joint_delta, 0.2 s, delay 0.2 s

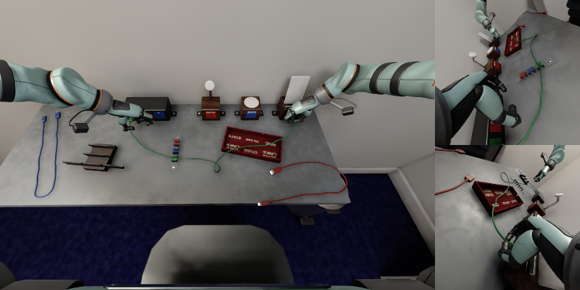R joints 94 64 -115 73 -37 62 61, 537 -275 26, 0 0 -100, -6 100 0, 0, tips 16 32 89, 16 46 90, 6 37 56. L joints 118 77 -135 109 -30 27 99, 471 242 82, -1 0 -100, -35 94 0, 21, tips 13 -16 90, 14 -62 91, 5 -36 62. Torso joints 209. Base. Head 0 50. Camera 155 0 514, 51 0 -86, 0 -100 0

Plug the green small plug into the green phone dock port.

R555560479640461477528518t497486503i498515501m500500506 L501501500501500499500501t500500500i500500500m500500500 B500500500
